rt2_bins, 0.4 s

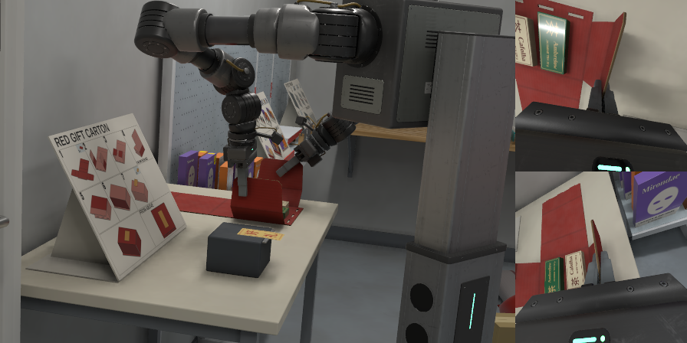R 514 -36 86, 49 53 -69, 60 -78 -17, 2. L 360 226 88, 1 -12 -99, -61 79 -10, 2. Base. Camera -1063 1398 506, 75 -64 -20, -64 -77 7

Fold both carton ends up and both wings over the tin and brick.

0 112 148 142 98 105 129 254 128 128 128 128 128 128 255 128 128 128
